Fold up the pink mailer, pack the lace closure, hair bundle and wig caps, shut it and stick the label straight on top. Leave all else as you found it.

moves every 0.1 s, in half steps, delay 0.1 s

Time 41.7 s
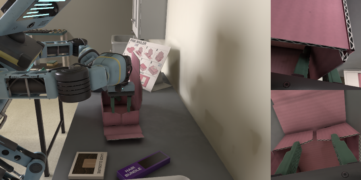C520 R484615493501600501402501482057e453559422 L478625551557581513484495599020e415569613

hold
hold
L503530508508496503493
hold
hold
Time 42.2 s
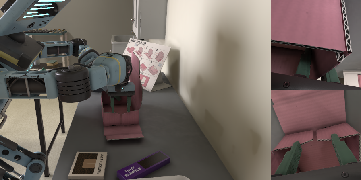C520 R484615493501600501402501482057e453559422 L477625551557581513484495599016e414569613

hold
hold
L502528504508496503507
hold
hold
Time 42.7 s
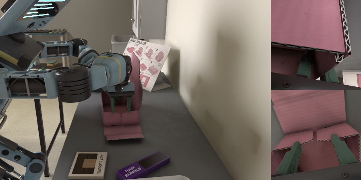C520 R484615493501600501402501482057e453559422 L477625552556581515483494598015e415569612

hold
hold
hold
hold
hold
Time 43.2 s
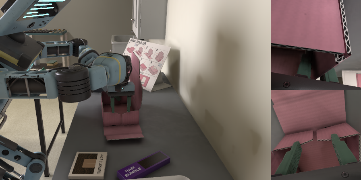C520 R484615493501600501402501482057e453559422 L477626552556581515483493598014e415569612

hold
hold
hold
hold
hold
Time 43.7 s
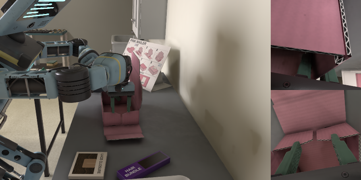C520 R484615493501600501402501482057e453559422 L477626552556581516483493598014e415569612

hold
hold
hold
L504510500509500505506
L504498498513500505500
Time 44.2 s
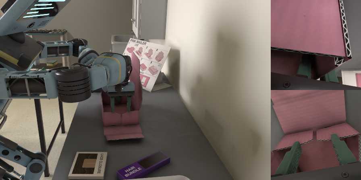C520 R484615493500600501402501482057e453559422 L477626552556581518483490598014e415569612

L504494498
L504496496506498503500
Le510490485
hold
hold
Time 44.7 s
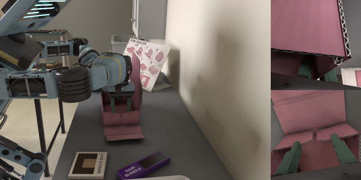C520 R484615493500600501402500482057e453559422 L477625552556581519483489598013e416567611

hold
L504518500500500502509
L504530502496500500500
L504524502496498502500
L502522502
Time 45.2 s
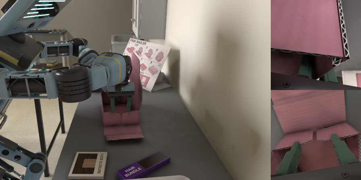C520 R483615494500600501402501482057e453560422 L477626552556581515483494598012e415569613

hold
hold
L504518502
hold
hold
L504524502
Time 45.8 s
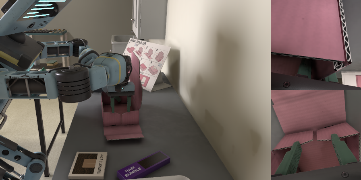C520 R483615494500600501402501482057e453560422 L477627552556582516483493598014e415569612

L504532502
L502540502
L502544502
L502544502
L504544502
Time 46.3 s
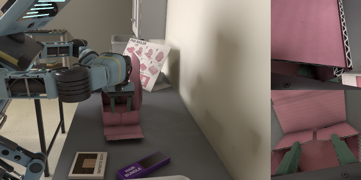C520 R483615494501600501402501482057e453560422 L477628552555582515483493598014e415570612

hold
hold
hold
hold
L506544501
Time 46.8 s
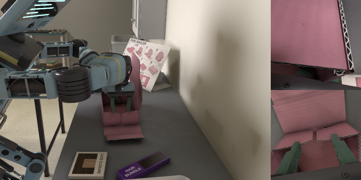C520 R483615494501600501402501482057e453560422 L477628552554583516482493598014e415570612

L506550501
hold
hold
hold
R503496490498510500495 L506538501
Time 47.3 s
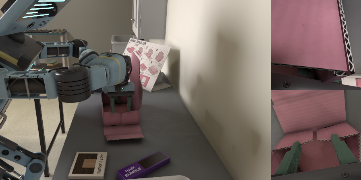C520 R483615494501600501402501482057e453560422 L477629552553583515482493598014e415570612

R504464481496522500479 L506528501
R509454473498540500500 L506526501e502506498
R511470467500556500482
R512490461500564500500
R514500458500564500488e491492469
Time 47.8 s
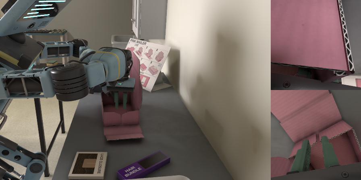C520 R484608486500600500402500522021e451556416 L477629552553583515482493598014e415570612

R515506454500562500500e488492465 L506526501
R517512448500562500500
R520520440500564500500
R523530433500564502497
R525534429500562502500
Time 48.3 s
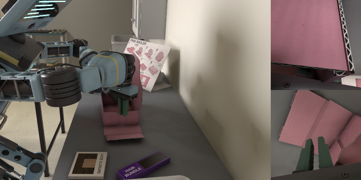C520 R488611471500600500431500572004e447557405 L477629552553583515482493598014e415570612

R524534427498562500495e479508456
R524538425498564500500
R523542431500560500500
R517566450500544500500
R511580473500526500500
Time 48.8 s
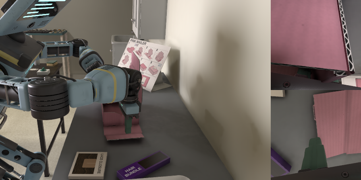C520 R493622453500600500477500597000e442562395 L477629552553583516482493598014e415569612

R507558489500512500500
R504524498
hold
hold
hold
R504502500
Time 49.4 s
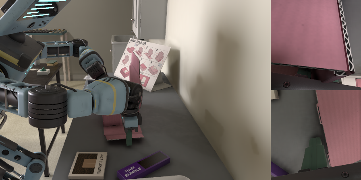C520 R494630452501600500483500598000e442565395 L477629552553583516482493598014e415569612

R503494510
R501478528500500498500e507482513
R498462540501500492500
R498452542503500488500
R497448547504498485500
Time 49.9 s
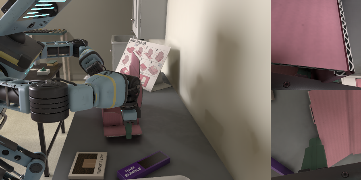C520 R493622458506600501483500598000e443561397 L477629552553583516482493598014e415570612

R497450547504500481500
R497452547504500479500
R495454551506500477500
R496462553509500475514e498478504
R498472553515500474500
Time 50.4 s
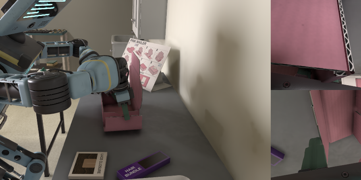C520 R491608470526596505483499598003e443556398 L477629552553583516482493598014e415570612

R499478550519502474532
R501484548523502473500
R501492548526502475532
R500504552526504479500
R496520555527504485532
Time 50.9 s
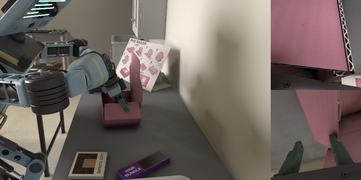C520 R490604484548585523483483597060e443558397 L477629552553583516482493598014e415570612

R494536555529502491500e504528502
R493542547524502495500e507530507
R494540539512500501494
R497536532502500502473
R499524528494500501500
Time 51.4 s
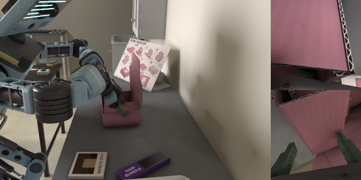C520 R488613496552577536483468593061e446565400 L477629552553583516482493598014e415570612

R500522518484500498488
R501524510474498497500
R502530502468498497494
R504534498467500495500e517486548
R504546498472498497489
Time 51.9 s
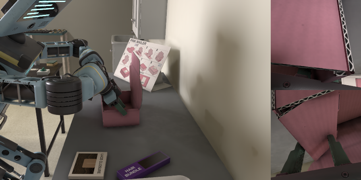C520 R487618498556581518483490598044e450562412 L477629552553583516482493598014e415570612

R505552491480498498500
R503554494478498500506
R505528491461500496500
R507506489459500494500
R507504487475500497492
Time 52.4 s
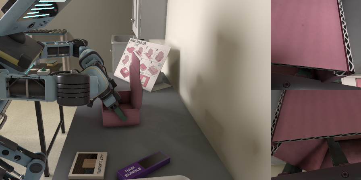C520 R488624496560580496482518597041e453562423 L477629552553583516482493598014e415570612

R507506487490500501490
R506508485494502501490e500494498
R508508485494502501490e500494500
R508510483498504502490e499498492
R508510483500504502490
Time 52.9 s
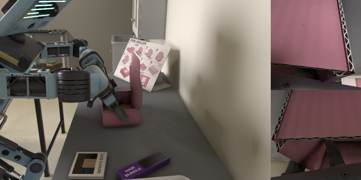C520 R488624495559580498481516597030e453561421 L477629552553583516482493598014e415570612

R508510483502504502490
R508510485502504502490
R508512485498504502490
R506512485492504501490
R506512485490504499490
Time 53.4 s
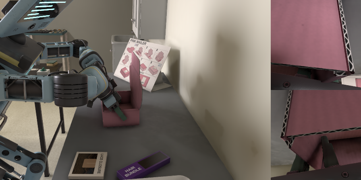C520 R488624495558581504480509598020e452562417 L477629552553583516482493598014e415570612

hold
R507512487
hold
hold
R507512489490504499490
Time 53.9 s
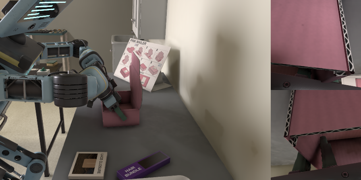C520 R488624494558581504481509598016e452562417 L477629552553583516482493598014e415570612

hold
R507512491490504499495
hold
hold
hold
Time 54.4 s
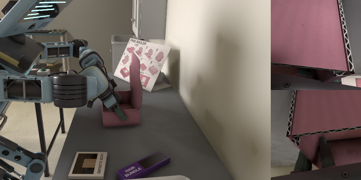C520 R488624494558582503481510598014e452562417 L477629552553583516482493598014e415570612

R505512493492504499500
hold
hold
hold
R506510495
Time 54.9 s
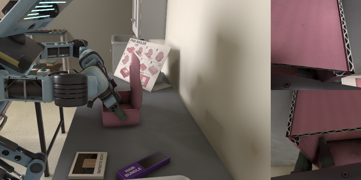C520 R488624493558582502482511598013e452562417 L477629552553583516482493598014e415570612

hold
hold
hold
hold
hold
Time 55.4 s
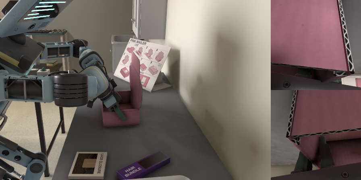C520 R488624493558582502482511598013e452562417 L477629552553583516482493598014e415570612

hold
hold
hold
R506502497
R506496499
